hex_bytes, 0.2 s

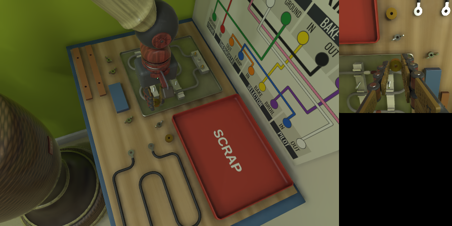R -4 550 315, 1 100 1, -92 1 -38, 22. Camera 651, 6 89 44, 100 -7 0

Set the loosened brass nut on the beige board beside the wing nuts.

9629E08C27FF7F980ADFA
